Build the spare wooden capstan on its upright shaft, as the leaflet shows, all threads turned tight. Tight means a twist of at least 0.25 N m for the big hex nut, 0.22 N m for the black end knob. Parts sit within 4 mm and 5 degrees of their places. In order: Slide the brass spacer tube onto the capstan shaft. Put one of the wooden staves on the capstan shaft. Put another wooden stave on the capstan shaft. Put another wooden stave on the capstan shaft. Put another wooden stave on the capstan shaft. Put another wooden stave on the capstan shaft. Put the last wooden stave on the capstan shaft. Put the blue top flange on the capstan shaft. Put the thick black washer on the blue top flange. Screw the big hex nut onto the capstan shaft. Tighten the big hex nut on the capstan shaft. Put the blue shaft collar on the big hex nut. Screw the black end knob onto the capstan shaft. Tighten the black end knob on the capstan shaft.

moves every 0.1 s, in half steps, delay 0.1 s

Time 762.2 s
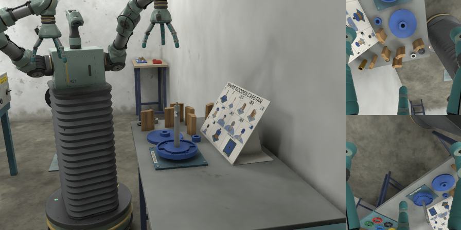C518 R370549606500600500590500544142t500418647i571541647m429541647e308518594 L492534607500600500410500456142t500582647i571459647m429459647e451507655

B556479537
B555479537
B554479536
B551480534
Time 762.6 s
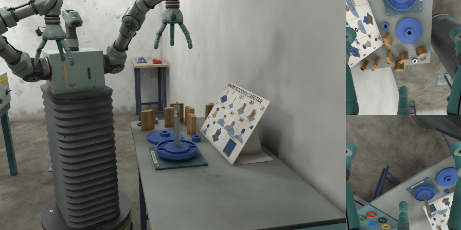C518 R384549582500600500584500553142t500418647i571541647m429541647e323518563 L505534597500600500415500447142t500582647i571459647m429459647e458507639

B549481532
B545483530
B541484527
B536486524
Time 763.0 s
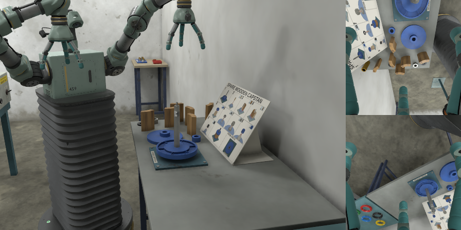C518 R397549563500600501579500561142t500418647i571541647m429541647e338518539 L516534588500600500421501439142t500582647i571459647m429459647e466507627

B531488521
B525490517
B519492512
B512494508
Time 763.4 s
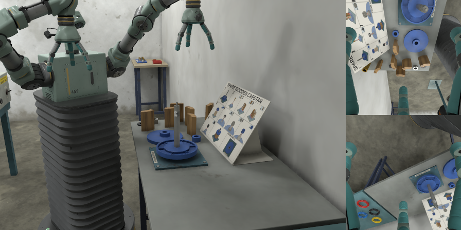C518 R405549553500600500576500565142t500418647i571541647m429541647e347518525 L523534584500600500424500435142t500582647i571459647m429459647e470507620

B506497505
hold
hold
hold
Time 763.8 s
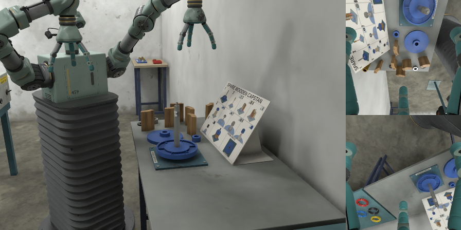C518 R406549552500600500576500566142t500418647i571541647m429541647e349518524 L524533584500600500424500435142t500582647i571459647m429459647e471507619

L499504502
hold
hold
hold
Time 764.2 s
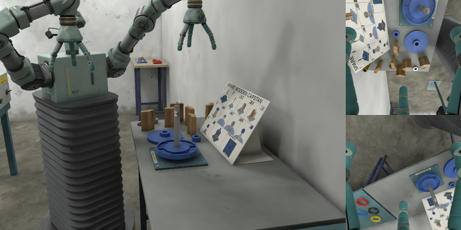C518 R406549551500600500576500565142t500418647i571541647m429541647e349518524 L524534584500600500424500435142t500582647i571459647m429459647e472507619

hold
hold
R499492502 L497496505e508502498
R501480502e502484499 L497484505e508488498
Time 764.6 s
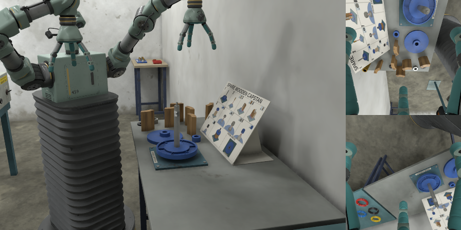C518 R406549552500600500576500566142t500418647i571541647m429541647e349518524 L524534584500600500424500435142t500582647i571459647m429459647e471507619

R501462502e502466499 L497464503e511474501
R499446502e502450501 L497446505e521464507
R497436503e501444504 L497438505e530462510
R499438502e501444504 L498440507e528464509
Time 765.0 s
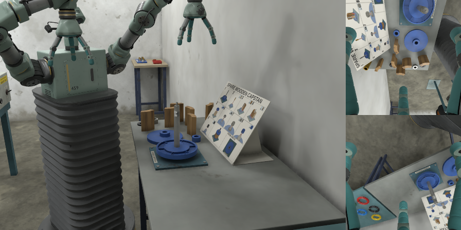C518 R406540551500600500576500566142t500418647i571541647m429541647e348510524 L524526584500600500424500435142t500582647i571459647m429459647e473501621

R501446504e502448501 L497448505e517462501
R501452502e503454497 L497454505e503456495
R499464502e504462493 L497466503e481448485
R498478501e504478493 Le483464486
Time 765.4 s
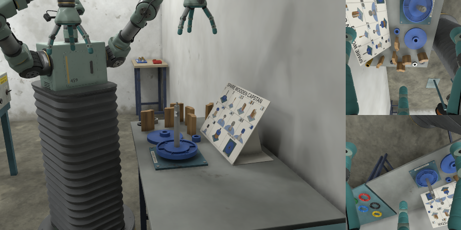C518 R407532551500600500576500566142t500418647i571541647m429541647e349501524 L524517584500600500424500435142t500582647i571459647m429459647e474492621

R497492503
hold
hold
hold
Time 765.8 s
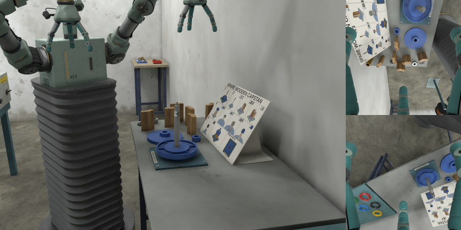C518 R406531551500600500576500566142t500418647i571541647m429541647e349500523 L524516584500600500424500435142t500582647i571459647m429459647e472489619

hold
hold
L495498506
L498498507
hold
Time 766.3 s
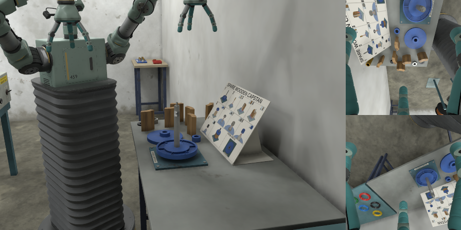C518 R406531552500600500576500566142t500418647i571541647m429541647e349500524 L524516584500600500424500435142t500582647i571459647m429459647e472489620

L500498508498498499500
L502498508498496499500
L505496509496496499500
L505496511496496499500
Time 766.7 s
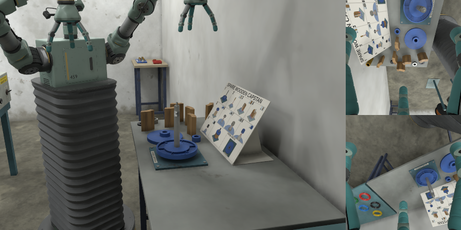C518 R406531551500600500576500566142t500418647i571541647m429541647e349500524 L525516585501600499425500433142t500582647i571459647m429459647e472489620

L508496512496494499500e510510497
L510494514495494497500e509510495
L510494512495492497500
L512492511494492495500
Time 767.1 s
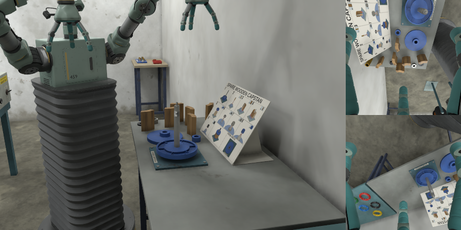C518 R406531552500600500576500566142t500418647i571541647m429541647e349500523 L527515586502600497428499431142t500582647i571459647m429459647e473489620

L512490513494492495500
L515488515493492496500e514508504
L515486516492492494500e515508502
L517486516492492494500e515510502
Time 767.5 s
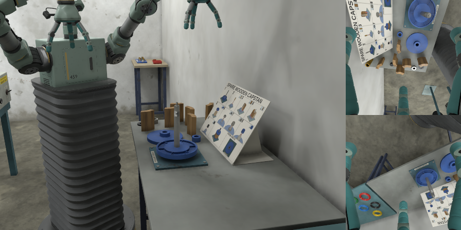C518 R406531552500600500576500566142t500418647i571541647m429541647e349500523 L530513587504600493431498428142t500582647i571459647m429459647e474489621

L517484516491492492500e513506502
L519482515491492492500e514506506
L519480515491492490500e514506506
L519478515491492490500e515506508
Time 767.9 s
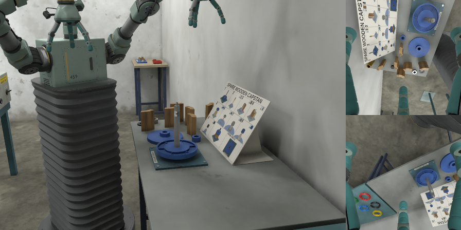C518 R406531551500600500576500565142t500418647i571541647m429541647e349500523 L534510589509599488435497424142t500582647i571459647m429459647e475490622

L519474515490492488500e514506506
L519472515490492488500e514504506
L518470513492492486500e512504507
L518470511492494486500e512504507
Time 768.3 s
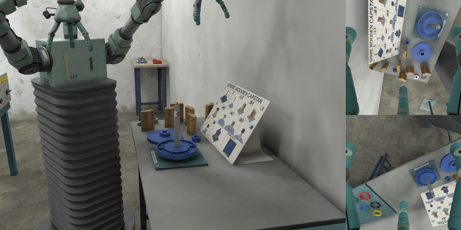C518 R406531552500600500576500565142t500418647i571541647m429541647e349500524 L538506591517597483438497421142t500582647i571459647m429459647e476490622

L515468510494496485500e512506507
L515466510493496483500e512504505
L513464509495496483500e510504505
L512464507494498481500e507504504
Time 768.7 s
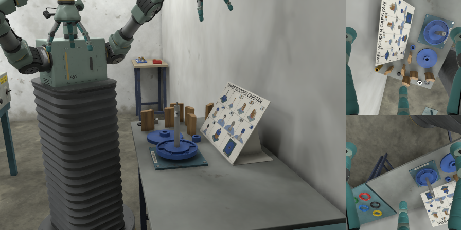C518 R406531552500600500576500566142t500418647i571541647m429541647e349500523 L542500592526594480441500420142t500582647i571459647m429459647e477490623

L509462504494500481500e507504504
L508462500496500480500e507504502
L505462496498502480500e507504502
L503464495500502479500e506504500
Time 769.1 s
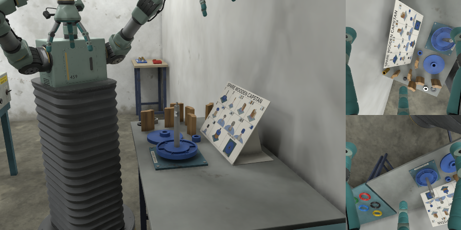C518 R406531552500600500576500565142t500418647i571541647m429541647e349500523 L544493592537590478441505419142t500582647i571459647m429459647e477490623

L500468492501504481500e506506500
L499470488503506480500e506506500
L496472485505508480500e507506496
L494476481507508481500e505506496
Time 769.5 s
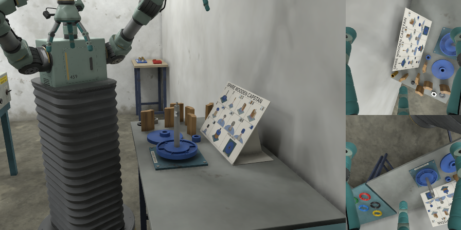C518 R406531552500600500576500566142t500418647i571541647m429541647e349500524 L545487590547585478440513421142t500582647i571459647m429459647e477491623

L491480478507508481500e504508493
L489484476510510483500e503508495
L488490472510512485500e502510493
L487496470513512486500e504510493
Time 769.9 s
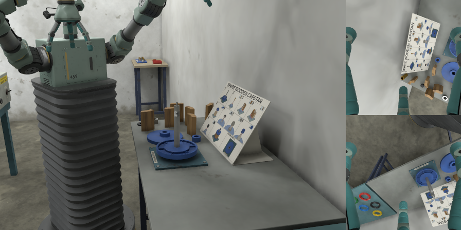C518 R406531552500600500576500566142t500418647i571541647m429541647e349500524 L545484585556581480438524425142t500582647i571459647m429459647e478493621

L487502470515512487500e504512491
L487510468517512487500e505514488
L487516468518512491500e502514491
L487524468519512493500e505516488
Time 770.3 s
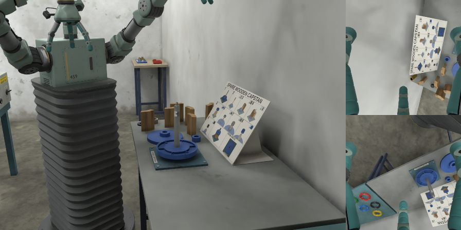C518 R406531552500600500576500566142t500418647i571541647m429541647e349500523 L543484579561578483435536433142t500582647i571459647m429459647e478495620

L487528470519512494500e505516488
L489536470522512496500e505520488
L490542472522512498500e505520488
L491548476523510500500e505520488
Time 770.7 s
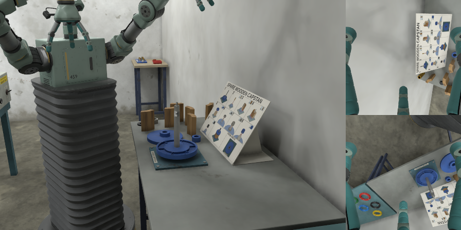C518 R406531551500600500576500566142t500418647i571541647m429541647e349500523 L542490573562577489432546443142t500582647i571459647m429459647e479497618

L492552479523510500500e507522490
L493556483521508502500e507522490
L494560487522508504500e509522489
L495562491523506506500e509522489
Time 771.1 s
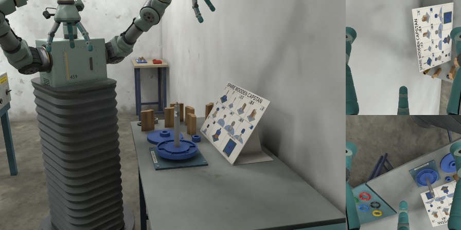C518 R406531551500600500576500565142t500418647i571541647m429541647e349500524 L541499568562578496429554454142t500582647i571459647m429459647e480501616

L497566497523506508500e511522488
L498566501523504508500e509522489
L499568504523504508500e509522489
L500566508522502510500e507522490
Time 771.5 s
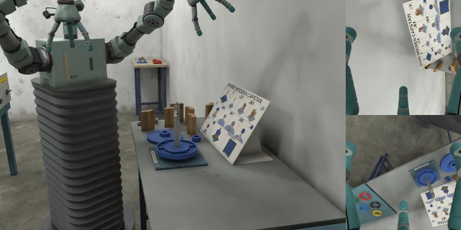C518 R406531551500600500576500566142t500418647i571541647m429541647e349500524 L541511566559581506426557464142t500582647i571459647m429459647e482504615

L501566512520500511500e507522490
L501564516520498511500e508522491
L501564518520498511500e508524493
L502560520518498511500e507524494
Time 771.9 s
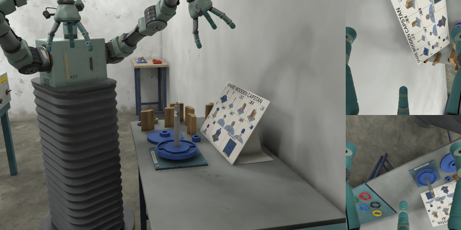C518 R406531551500600500576500566142t500418647i571541647m429541647e349500524 L542522568554583517422556472142t500582647i571459647m429459647e484508614

L502558522518498511500e507524494
L501554525515496510500e508522493
L501552527515496510500e507520494
L500548529513494511500e507520494
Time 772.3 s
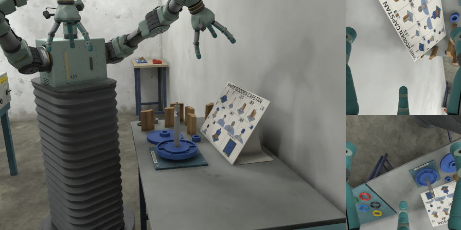C518 R406531551500600500576500566142t500418647i571541647m429541647e349500523 L543533571548584527419554476142t500582647i571459647m429459647e486511613

L500546529513494509500e506518492
L500542527511494509500e504520493
L500538527511496509500e504518493
L500534527510496507500e506516492
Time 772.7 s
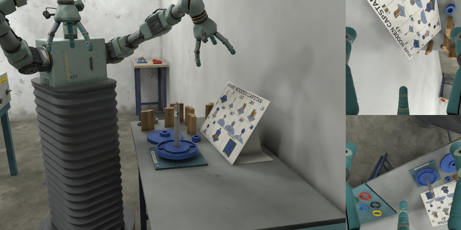C518 R406531551500600500576500566142t500418647i571541647m429541647e349500524 L544541575542584535417551478142t500582647i571459647m429459647e487513614

L500530527509494508500
L499528525508494506500
L498524523506494507500
L498522521506496505500
